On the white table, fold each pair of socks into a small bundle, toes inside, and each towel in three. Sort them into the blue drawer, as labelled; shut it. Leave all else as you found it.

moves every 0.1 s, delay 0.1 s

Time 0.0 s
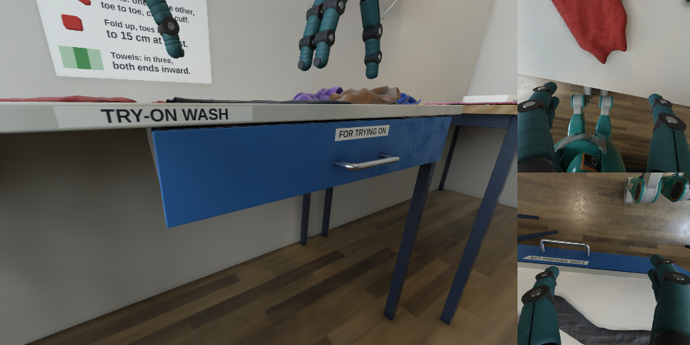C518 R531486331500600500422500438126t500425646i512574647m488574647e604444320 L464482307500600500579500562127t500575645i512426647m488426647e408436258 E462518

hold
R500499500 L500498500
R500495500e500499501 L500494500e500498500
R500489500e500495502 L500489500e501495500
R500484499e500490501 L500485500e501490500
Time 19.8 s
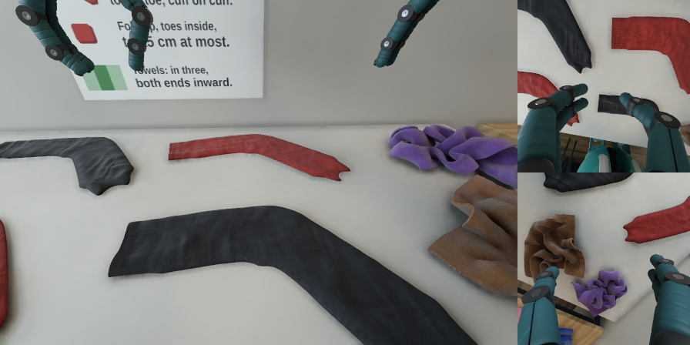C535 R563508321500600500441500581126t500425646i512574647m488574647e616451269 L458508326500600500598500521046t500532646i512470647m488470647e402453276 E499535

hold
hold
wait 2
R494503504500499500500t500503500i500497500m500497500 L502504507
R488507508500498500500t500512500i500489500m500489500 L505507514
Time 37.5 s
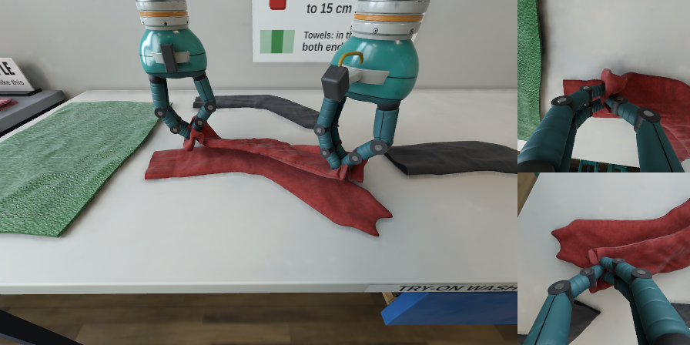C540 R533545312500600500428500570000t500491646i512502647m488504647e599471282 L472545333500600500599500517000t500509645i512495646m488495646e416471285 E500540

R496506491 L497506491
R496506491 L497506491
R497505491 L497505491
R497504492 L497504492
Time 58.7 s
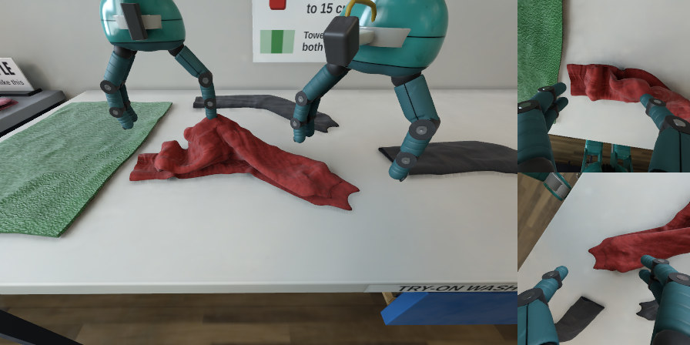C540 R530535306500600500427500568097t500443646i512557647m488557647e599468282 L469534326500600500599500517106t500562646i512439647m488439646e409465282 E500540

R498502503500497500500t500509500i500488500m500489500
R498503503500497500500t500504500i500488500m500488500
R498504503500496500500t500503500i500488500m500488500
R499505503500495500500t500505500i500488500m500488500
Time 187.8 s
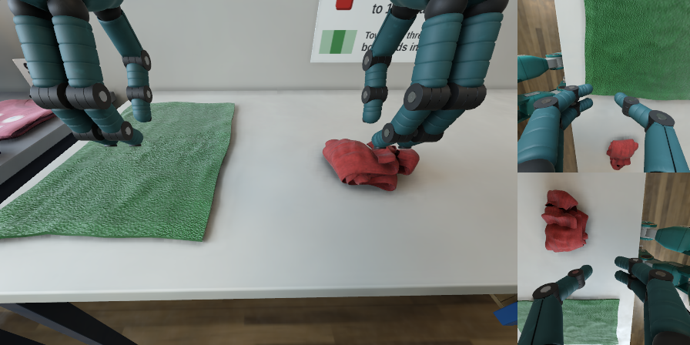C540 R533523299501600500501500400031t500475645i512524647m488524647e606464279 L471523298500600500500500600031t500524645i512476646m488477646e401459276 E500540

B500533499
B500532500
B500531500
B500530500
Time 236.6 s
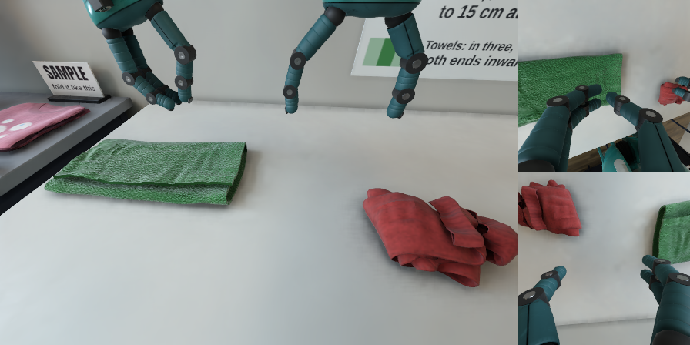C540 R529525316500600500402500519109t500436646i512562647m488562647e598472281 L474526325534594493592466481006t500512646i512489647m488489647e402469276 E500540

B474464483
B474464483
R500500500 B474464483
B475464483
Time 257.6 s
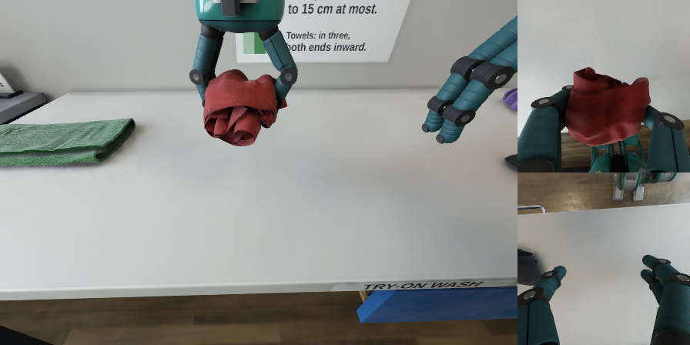C540 R565524300500600500400500498110t500436646i512563647m488563647e627466258 L498528318500600500599500484047t500536645i512473647m488473646e429464288 E500540

B494494500
B494493500
B494493500
B493493500
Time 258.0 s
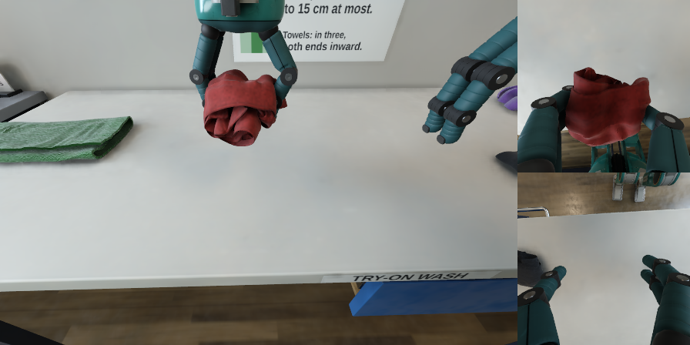C540 R565524300500600500400500498110t500436646i512563647m488563647e627466258 L498528318500600500599500484047t500536645i512473647m488473646e429464288 E500540

B493493500
B493492500
B493492500
B493493500
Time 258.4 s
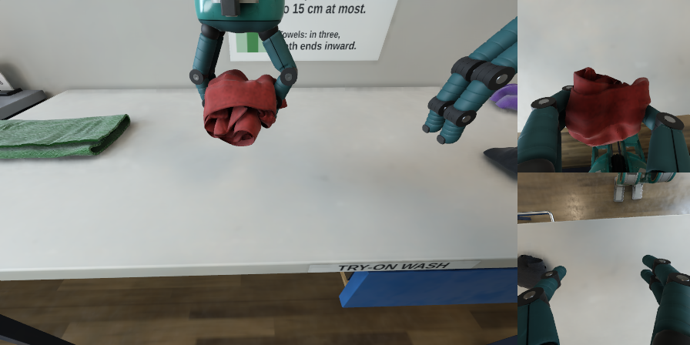C540 R565524300500600500400500498110t500436646i512563647m488563647e627466258 L498528318500600500599500484047t500536645i512473647m488473646e429464288 E500540

B494494500
B494494500
B495495501
B496496501
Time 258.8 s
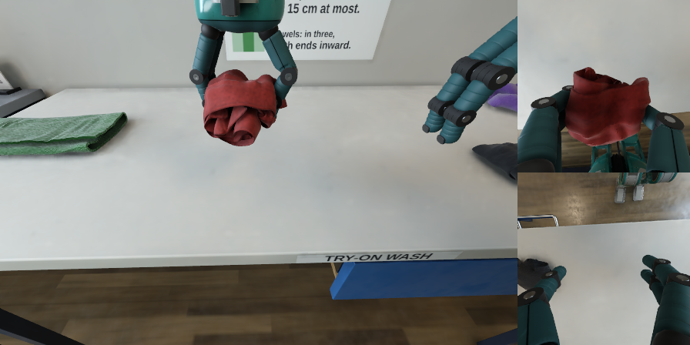C540 R565524300500600500400500498110t500436646i512563647m488563647e627466258 L498528318500600500599500484047t500536645i512473647m488473646e429464288 E500540

B497496500
B497497499
hold
hold
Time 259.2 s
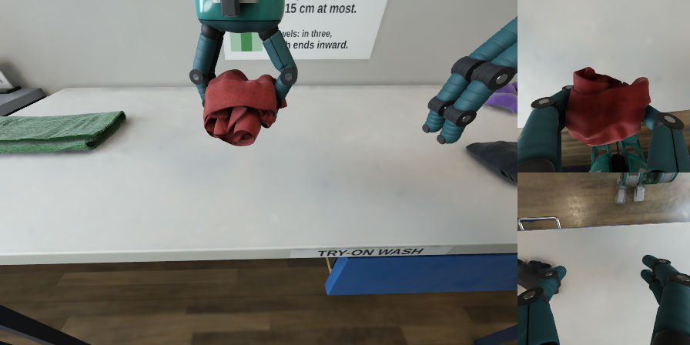C540 R565524300500600500400500498110t500436646i512563647m488563647e627466259 L498528318500600500599500484047t500536645i512473647m488473646e429464289 E500540

B499499501
hold
B498497500
B496496499
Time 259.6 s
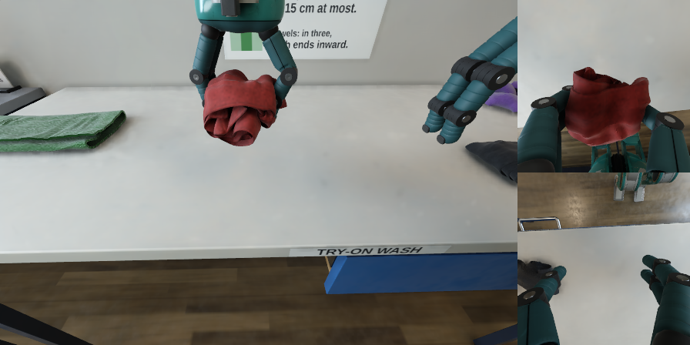C540 R565524300500600500400500498110t500436646i512563647m488563647e627466258 L498528318500600500599500484047t500536645i512473647m488473646e429464288 E500540

B495495500
B495495500
B494494500
B493493500
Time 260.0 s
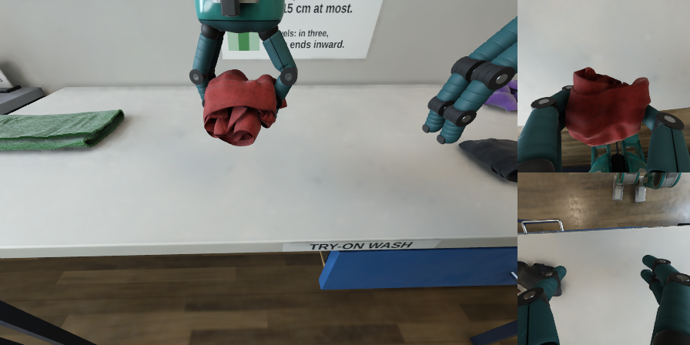C540 R565524300500600500400500498110t500436646i512563647m488563647e627466258 L498528318500600500599500484047t500536645i512473647m488473646e429464288 E500540

B493492500
B493493500
B493493500
B493493500
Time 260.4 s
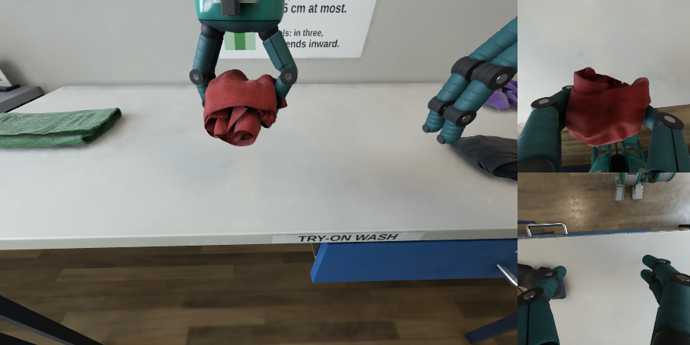C540 R565524300500600500400500498110t500436646i512563647m488563647e627466258 L498528318500600500599500484047t500536645i512473647m488473646e429464288 E500540

B493493500
B493493500
B494493501
B495494501
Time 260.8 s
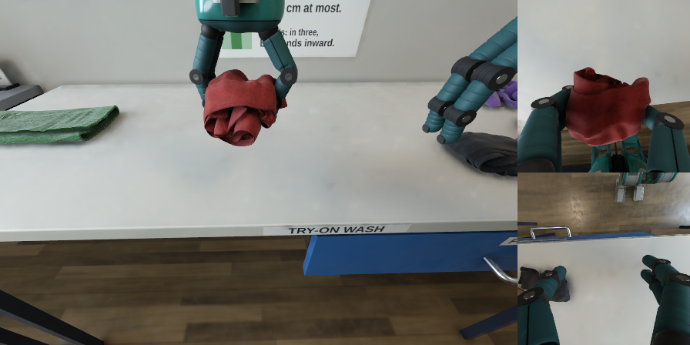C540 R565524300500600500400500498110t500436646i512563647m488563647e627466259 L498528318500600500599500484047t500536645i512473647m488473646e429464289 E500540

B495495500
B496496499
B497497500
B498498500
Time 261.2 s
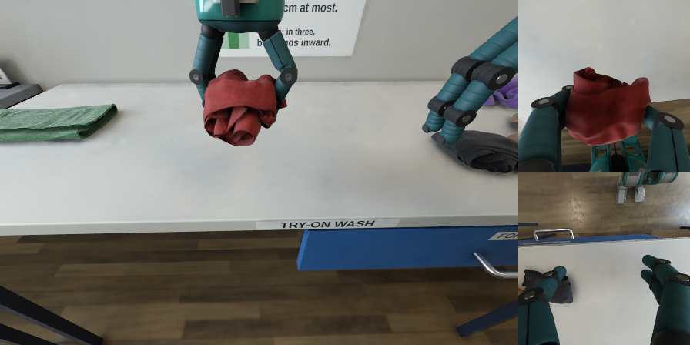C540 R565524300500600500400500498110t500436646i512563647m488563647e627466259 L498528318500600500599500484047t500536645i512473647m488473646e429464289 E500540

hold
B500499500
B499499500
B498498500
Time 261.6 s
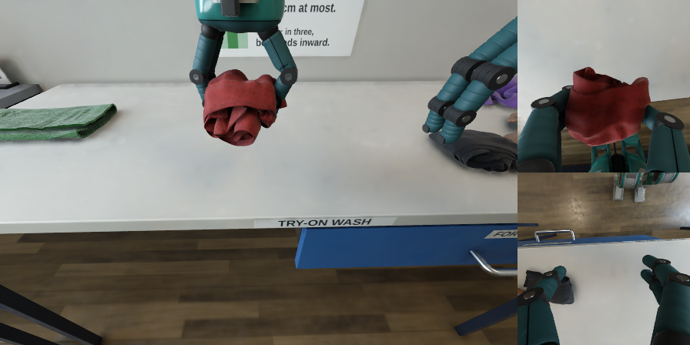C540 R565524300500600500400500498110t500436646i512563647m488563647e627466258 L498528318500600500599500484047t500536645i512473647m488473646e429464288 E500540

B497497500
B496496500
B495495500
B494494500
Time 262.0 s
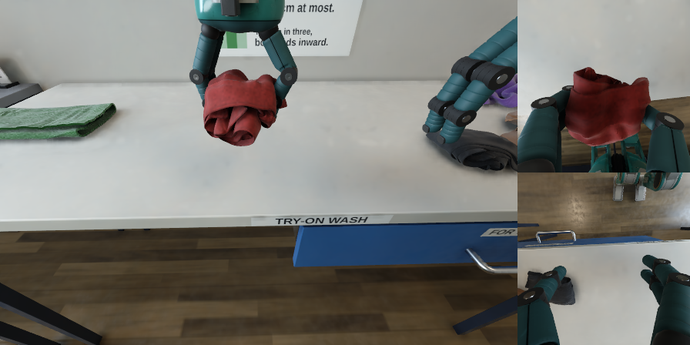C540 R565524300500600500400500498110t500436646i512563647m488563647e627466259 L498528318500600500599500484047t500536645i512473647m488473646e429464289 E500540

R500500500 B494493500
B493493500
B493493500
B493493501
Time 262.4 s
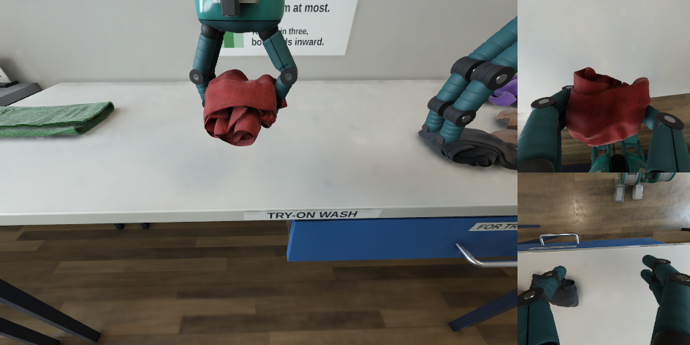C540 R565524300500600500400500498110t500436646i512563647m488563647e627466258 L498528318500600500599500484047t500536645i512473647m488473646e429464288 E500540

B493492501
B493492500
B493493500
B494494500
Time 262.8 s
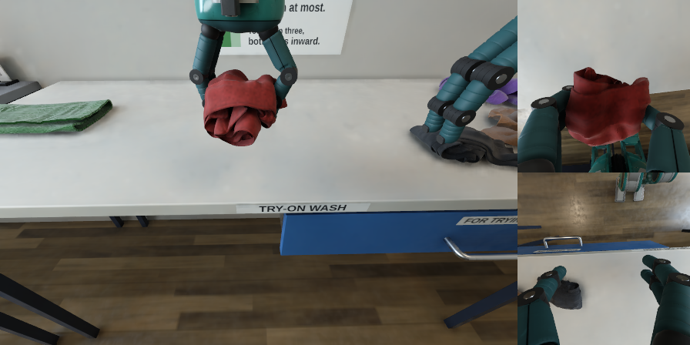C540 R565524300500600500400500498110t500436646i512563647m488563647e627466258 L498528318500600500599500484047t500536645i512473647m488473646e429464288 E500540

B494494500
B495495500
B496496500
B497496500
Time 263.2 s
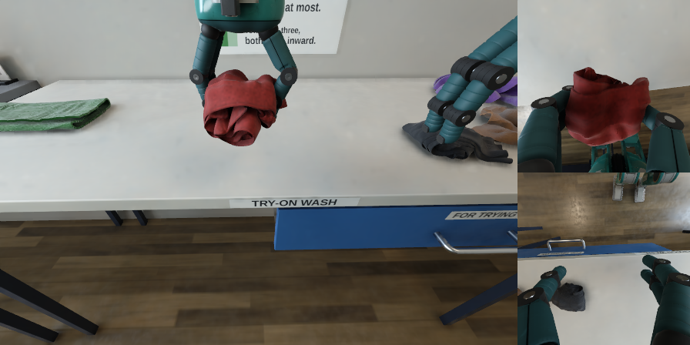C540 R565524300500600500400500498110t500436646i512563647m488563647e627466259 L498528318500600500599500484047t500536645i512473647m488473646e429464288 E500540

B498497500
B498499500
hold
B499499500
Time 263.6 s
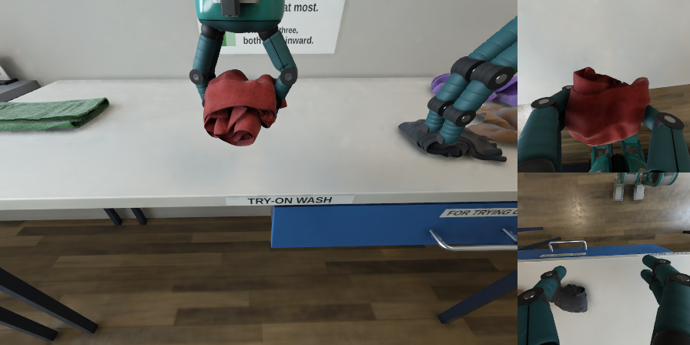C540 R565524300500600500400500498110t500436646i512563647m488563647e627466259 L498528318500600500599500484047t500536645i512473647m488473646e429464288 E500540

B499498500
B498497500
B496496500
B495495500
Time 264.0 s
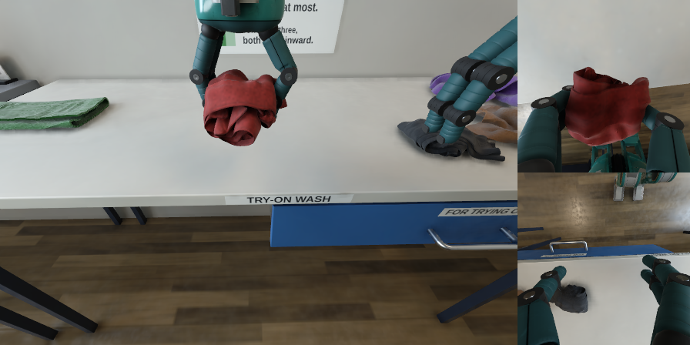C540 R565524300500600500400500498110t500436646i512563647m488563647e627466258 L498528318500600500599500484047t500536645i512473647m488473646e429464288 E500540

B494494500
B494494500
B494493500
B493493500
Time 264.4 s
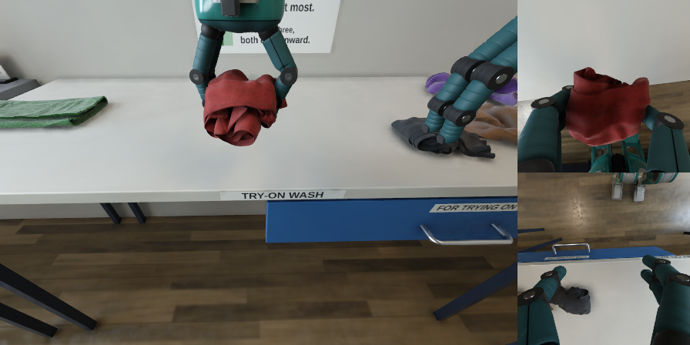C540 R565524300500600500400500498110t500436646i512563647m488563647e627466258 L498528318500600500599500484047t500536645i512473647m488473646e429464288 E500540

B493492500
B493492500
B493493500
B493493500
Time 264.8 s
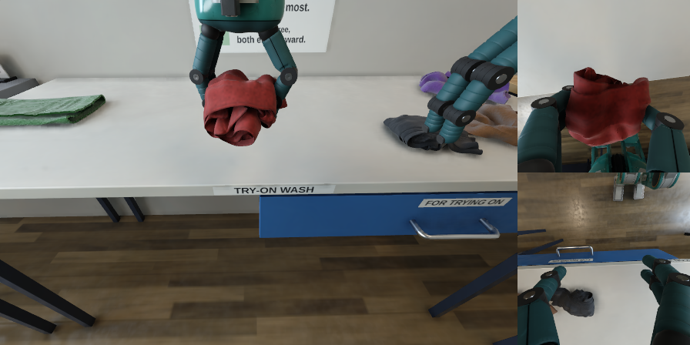C540 R565524300500600500400500498110t500436646i512563647m488563647e627466258 L498528318500600500599500484047t500536645i512473647m488473646e429464288 E500540

B493493500
B494494500
B495495500
B496496500
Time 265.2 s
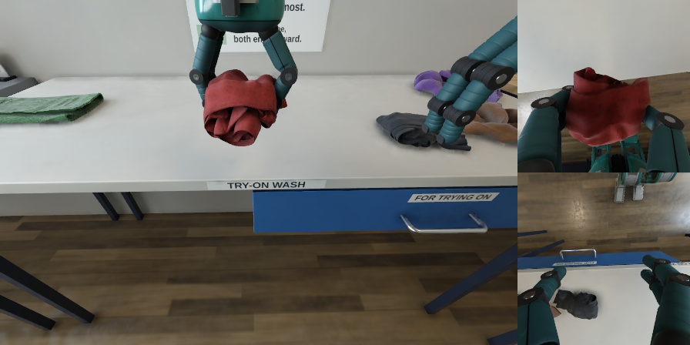C540 R565524300500600500400500498110t500436646i512563647m488563647e627466259 L498528318500600500599500484047t500536645i512473647m488473646e429464289 E500540

B497496500
B498497500
B498499500
hold
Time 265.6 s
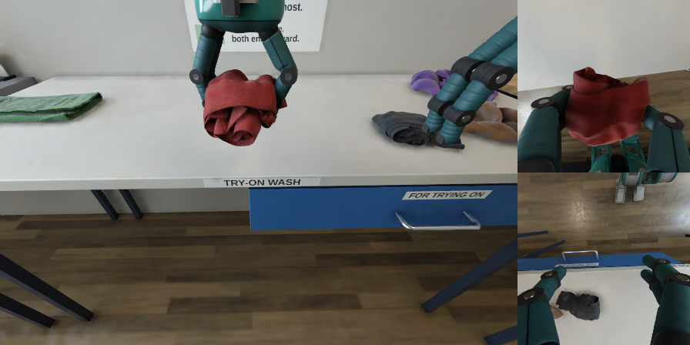C540 R565524300500600500400500498110t500436646i512563647m488563647e627466259 L498528318500600500599500484047t500536645i512473647m488473646e429464288 E500540

B499499500
B499498500
B498497500
B496496500
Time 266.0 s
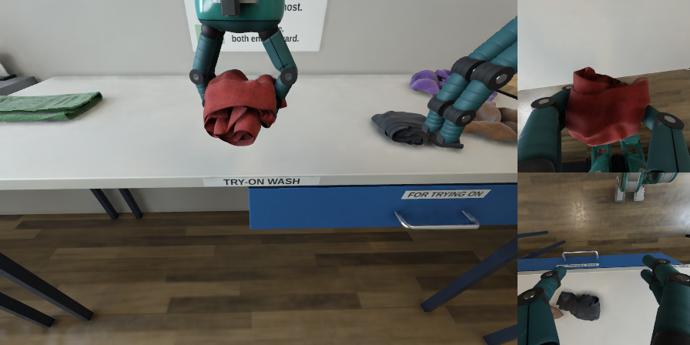C540 R565524300500600500400500498110t500436646i512563647m488563647e627466258 L498528318500600500599500484047t500536645i512473647m488473646e429464288 E500540

B495495501
B495495501
B494494500
B494493500
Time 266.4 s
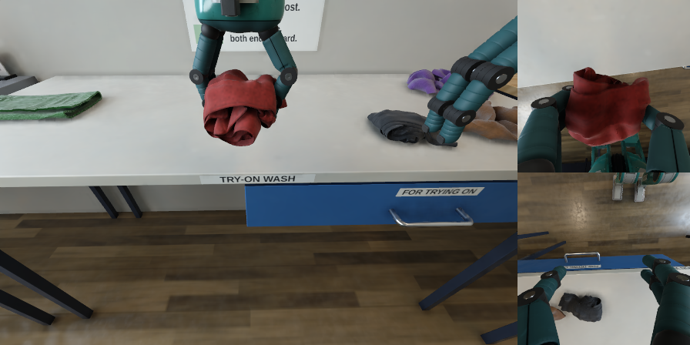C540 R565524300500600500400500498110t500436646i512563647m488563647e627466258 L498528318500600500599500484047t500536645i512473647m488473646e429464288 E500540

B493493500
B493493500
B493493500
B493492500
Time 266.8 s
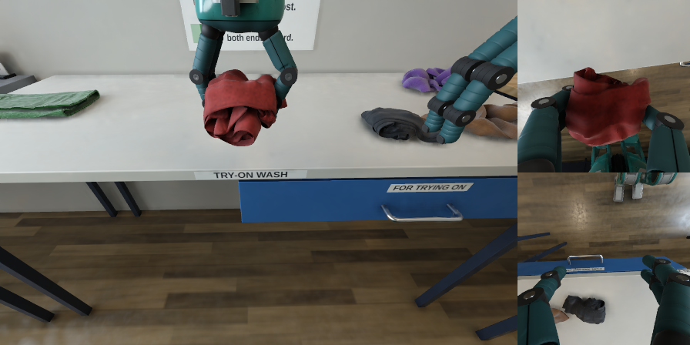C540 R565524300500600500400500498110t500436646i512563647m488563647e627466258 L498528318500600500599500484047t500536645i512473647m488473646e429464288 E500540

B493492500
B493493500
B494494500
B494494500
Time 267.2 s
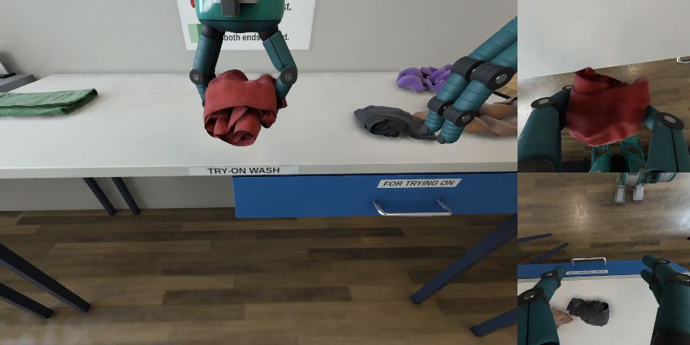C540 R565524300500600500400500498110t500436646i512563647m488563647e627466258 L498528318500600500599500484047t500536645i512473647m488473646e429464288 E500540

B495495500
B496496500
B497497500
B498498500
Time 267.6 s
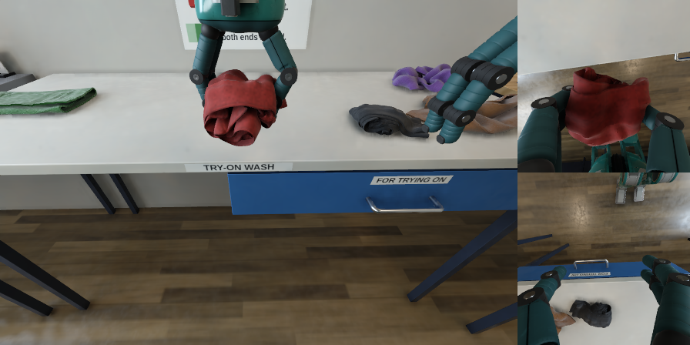C540 R565524300500600500400500498110t500436646i512563647m488563647e627466259 L498528318500600500599500484047t500536645i512473647m488473646e429464288 E500540

hold
B499499500
hold
B498498500
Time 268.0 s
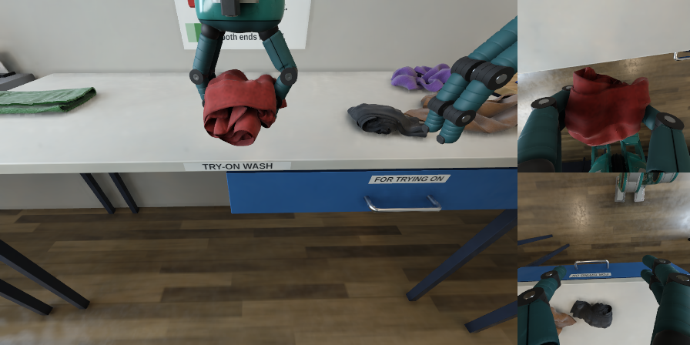C540 R565524300500600500400500498110t500436646i512563647m488563647e627466259 L498528318500600500599500484047t500536645i512473647m488473646e429464288 E500540

B497497500
B496496500
B496495500
B495494500
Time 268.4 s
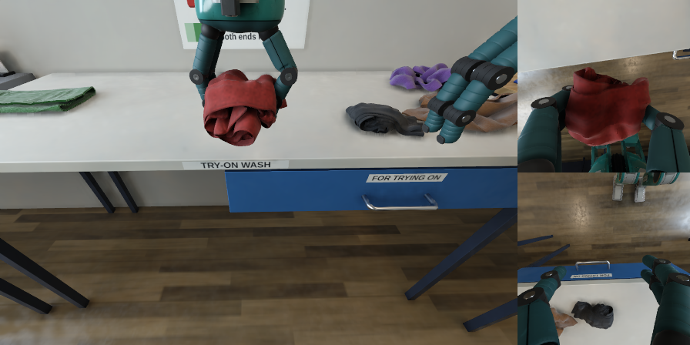C540 R565524300500600500400500498110t500436646i512563647m488563647e627466258 L498528318500600500599500484047t500536645i512473647m488473646e429464288 E500540

B494493500
B493493500
B493493500
B493493500
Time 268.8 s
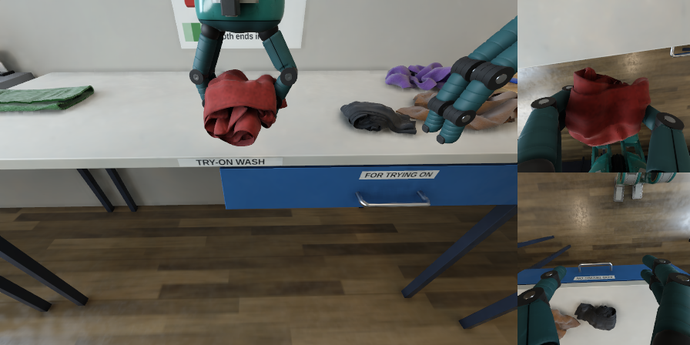C540 R565524300500600500400500498110t500436646i512563647m488563647e627466258 L498528318500600500599500484047t500536645i512473647m488473646e429464288 E500540

B493493500
B493493500
B493493500
B493493500
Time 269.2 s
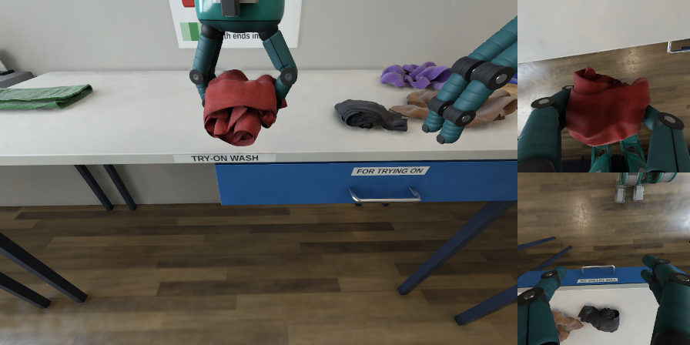C540 R565524300500600500400500498110t500436646i512563647m488563647e627466258 L498528318500600500599500484047t500536645i512473647m488473646e429464288 E500540

B494493501
B495494501
B496495500
B496496499
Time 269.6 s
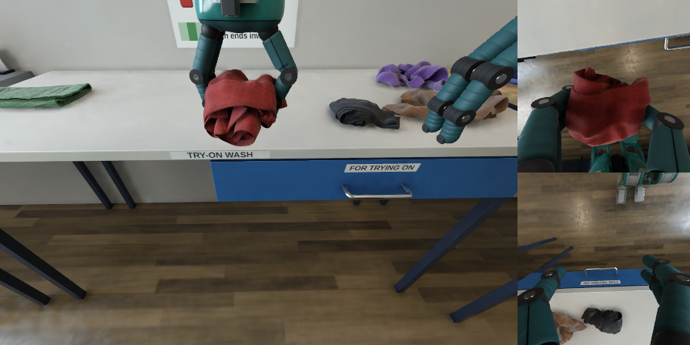C540 R565524300500600500400500498110t500436646i512563647m488563647e627466258 L498528318500600500599500484047t500536645i512473647m488473646e429464288 E500540

hold
B498499500
hold
B499499500
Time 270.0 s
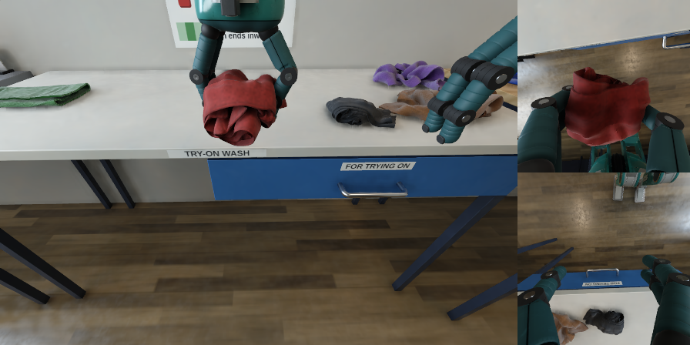C540 R565524300500600500400500498110t500436646i512563647m488563647e627466259 L498528318500600500599500484047t500536645i512473647m488473646e429464289 E500540

B499498500
B498497500
B497497500
B496496500
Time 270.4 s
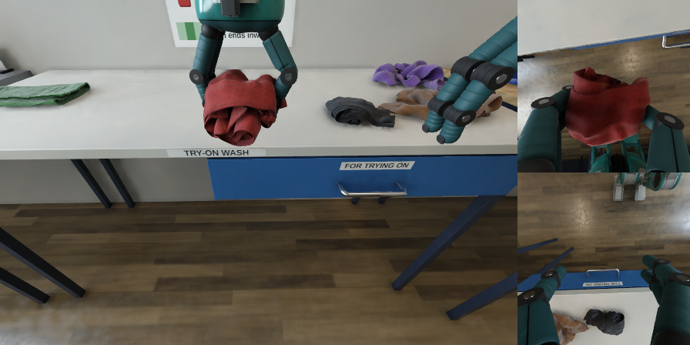C540 R565524300500600500400500498110t500436646i512563647m488563647e627466258 L498528318500600500599500484047t500536645i512473647m488473646e429464288 E500540

B495495500
B494494500
B493493501
B493493501
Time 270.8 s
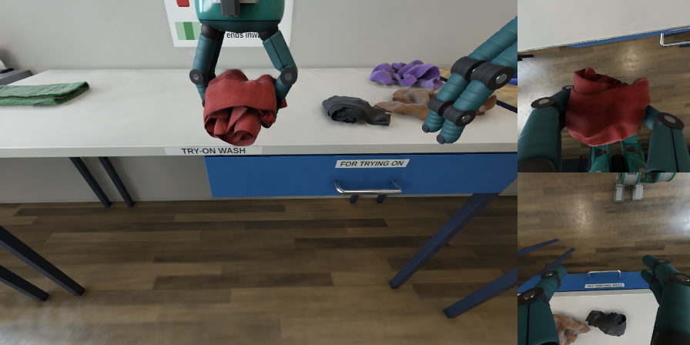C540 R565524300500600500400500498110t500436646i512563647m488563647e627466258 L498528318500600500599500484047t500536645i512473647m488473646e429464288 E500540

B493493500
B493492500
B493492500
B493493500
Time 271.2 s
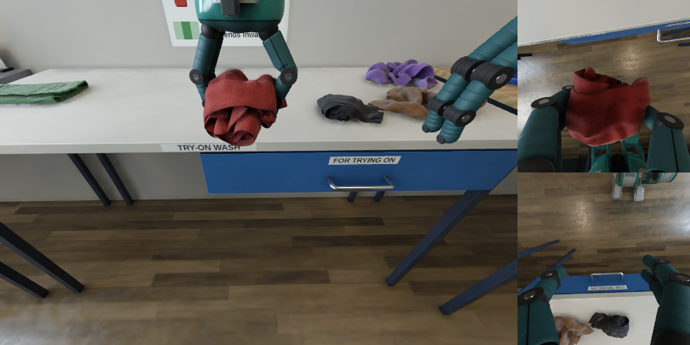C540 R565524300500600500400500498110t500436646i512563647m488563647e627466258 L498528318500600500599500484047t500536645i512473647m488473646e429464288 E500540

B493493500
B494493500
B495494500
B495495500
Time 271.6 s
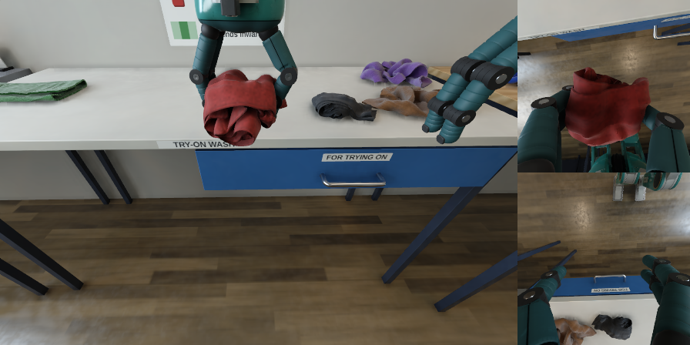C540 R565524300500600500400500498110t500436646i512563647m488563647e627466259 L498528318500600500599500484047t500536645i512473647m488473646e429464289 E500540

B495496500
B496497500
B498497500
hold
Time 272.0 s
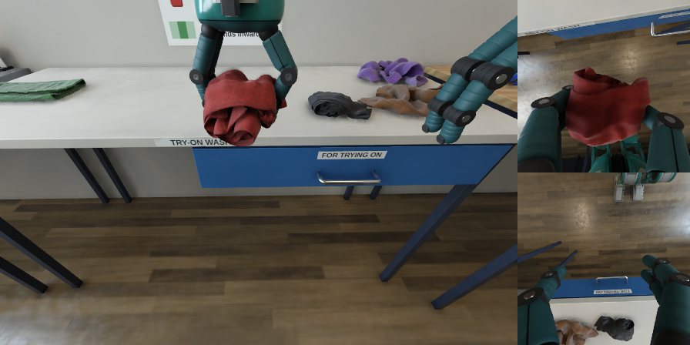C540 R565524300500600500400500498110t500436646i512563647m488563647e627466259 L498528318500600500599500484047t500536645i512473647m488473646e429464289 E500540

B500499500
B499500500
B498499500
B497497500
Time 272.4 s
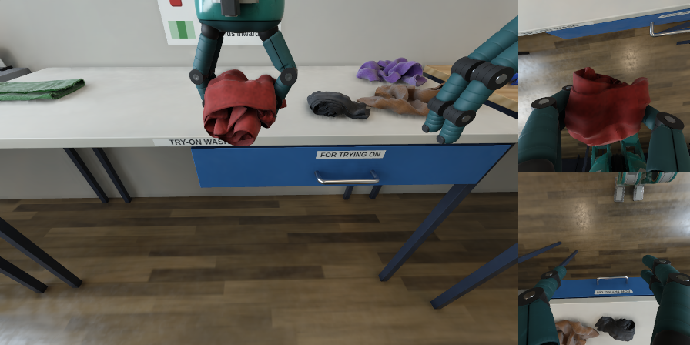C540 R565524300500600500400500498110t500436646i512563647m488563647e627466258 L498528318500600500599500484047t500536645i512473647m488473646e429464288 E500540

B496496500
B495495500
B495494500
B494494500
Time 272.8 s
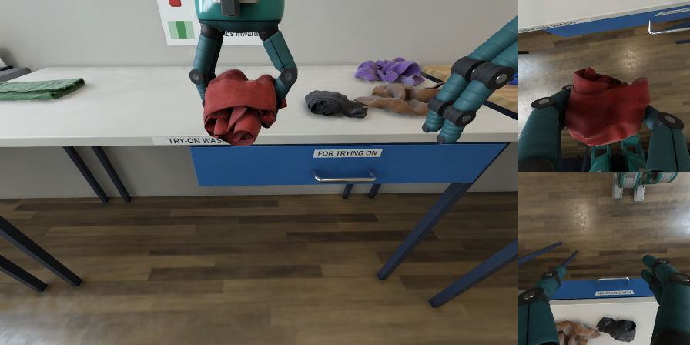C540 R565524300500600500400500498110t500436646i512563647m488563647e627466259 L498528318500600500599500484047t500536645i512473647m488473646e429464289 E500540

B494493500
B493493500
B493493500
B493493500
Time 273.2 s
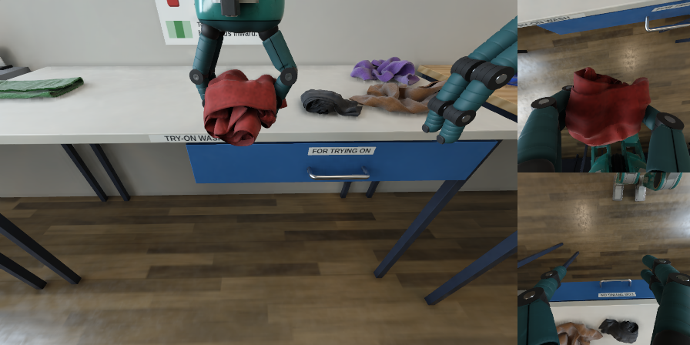C540 R565524300500600500400500498110t500436646i512563647m488563647e627466258 L498528318500600500599500484047t500536645i512473647m488473646e429464288 E500540

B493492500
B493493500
B493493500
B494494500
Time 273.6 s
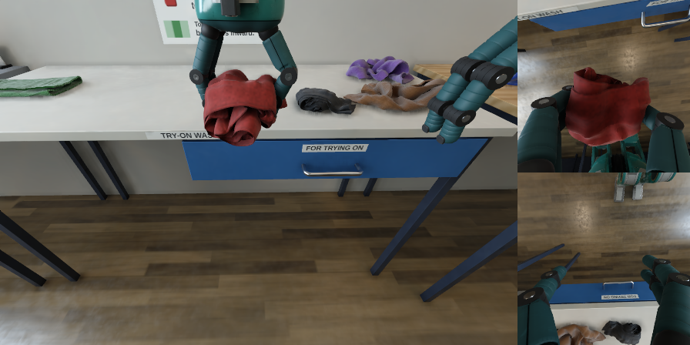C540 R565524300500600500400500498110t500436646i512563647m488563647e627466258 L498528318500600500599500484047t500536645i512473647m488473646e429464288 E500540

B495495500
B496496500
B497496501
B497497501
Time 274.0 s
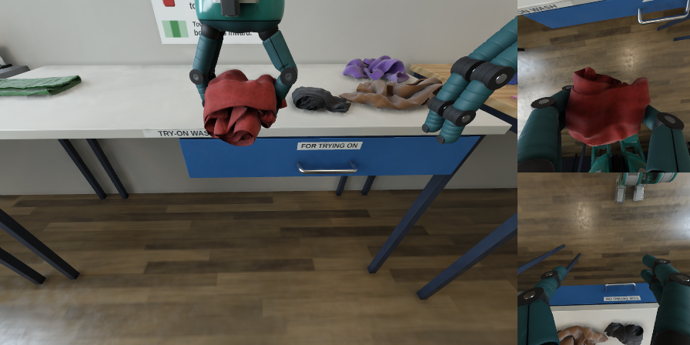C540 R565524300500600500400500498110t500436646i512563647m488563647e627466259 L498528318500600500599500484047t500536645i512473647m488473646e429464288 E500540

hold
B499499499
B498497499
B495494500
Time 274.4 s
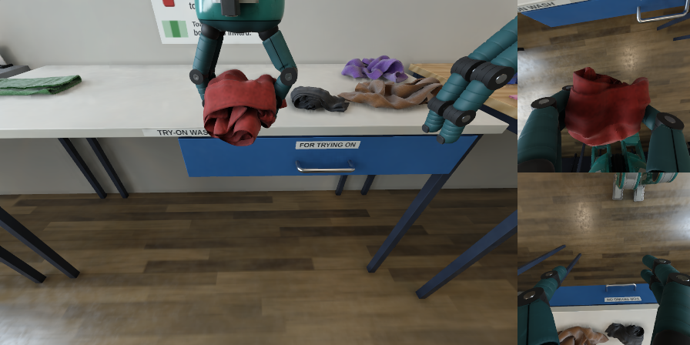C540 R565524300500600500400500498110t500436646i512563647m488563647e627466258 L498528318500600500599500484047t500536645i512473647m488473646e429464288 E500540

B492492501
B492492500
B494494500
hold
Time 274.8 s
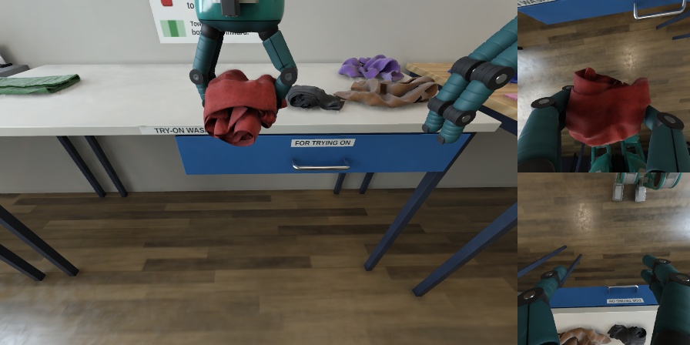C540 R565524300500600500400500498110t500436646i512563647m488563647e627466259 L498528318500600500599500484047t500536645i512473647m488473646e429464289 E500540

hold
hold
hold
hold
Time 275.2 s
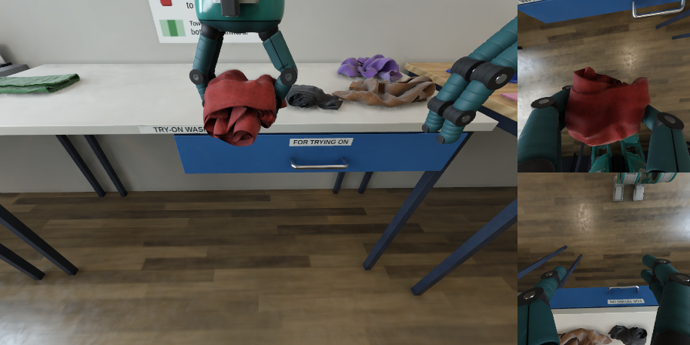C540 R565524300500600500400500498110t500436646i512563647m488563647e627466259 L498528318500600500599500484047t500536645i512473647m488473646e429464288 E500540

E499500
E486503
E464508
E445511
